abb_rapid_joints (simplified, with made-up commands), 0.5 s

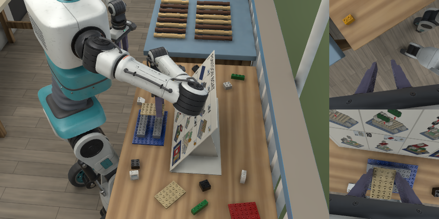R joints 72 61 -99 139 -115 81 -62, 275 -216 87, 0 -1 -100, -61 -79 1, 63. L joints 87 51 -113 131 71 -72 24, 309 190 83, 0 0 -100, -87 -50 0, 39. Torso joints 393. Base. Camera -216 -1065 1067, 36 60 -71, 85 -53 -1
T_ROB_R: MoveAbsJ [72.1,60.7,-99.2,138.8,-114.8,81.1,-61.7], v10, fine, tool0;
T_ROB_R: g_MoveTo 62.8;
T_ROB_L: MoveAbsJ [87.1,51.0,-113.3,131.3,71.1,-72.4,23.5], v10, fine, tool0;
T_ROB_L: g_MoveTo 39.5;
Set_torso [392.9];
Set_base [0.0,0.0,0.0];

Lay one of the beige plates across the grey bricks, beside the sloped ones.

T_ROB_R: MoveAbsJ [66.4,59.2,-101.9,136.2,-122.6,77.4,-61.1], v80, fine, tool0;
T_ROB_R: g_MoveTo 52.8;
T_ROB_L: MoveAbsJ [87.2,51.0,-113.2,131.4,71.1,-72.4,23.5], v10, fine, tool0;
